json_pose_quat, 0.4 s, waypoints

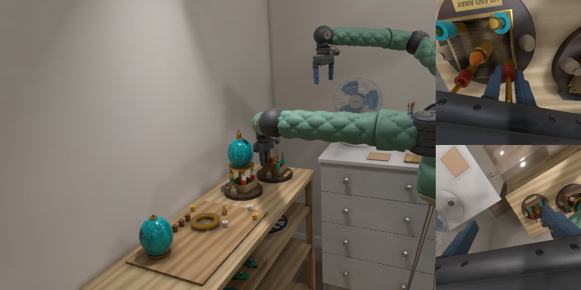R 726 -145 1329, 0 0 -100, 0 100 0, 110. L 969 50 906, 0 0 -100, 2 100 0, 22. Base. Camera -373 1497 1644, 73 -62 -30, -67 -74 -9
{"right": {"position": [0.726, -0.145, 1.329], "rotation": [0.001, 0.000, -1.000, 0.000], "gripper": 0.110}, "left": {"position": [0.969, 0.050, 0.906], "rotation": [0.001, 0.008, 1.000, 0.001], "gripper": 0.022}, "base": [0.000, 0.000, 0.000]}

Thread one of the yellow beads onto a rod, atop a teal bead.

{"right": {"position": [0.727, -0.145, 1.328], "rotation": [0.001, 0.000, -1.000, 0.001]}, "left": {"position": [0.969, 0.050, 0.918], "gripper": 0.036}}
